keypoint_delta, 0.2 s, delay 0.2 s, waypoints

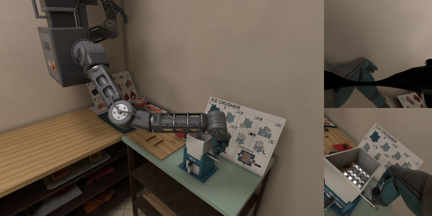R 251 534 691, 0 100 0, 61 0 79, 15, tips 15 26 125, 16 69 125, 7 44 70, -10 41 62. L -339 7 1668, 0 100 0, -77 0 -63, 96, tips 15 12 123, 21 -106 124, 4 -106 125, -13 -107 122. Base. Camera 1551, 0 42 91, 100 0 0

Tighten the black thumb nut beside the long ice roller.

R500499500507501508493501491t484508500i516492500m500500500r500500500 L500500500 B499500500
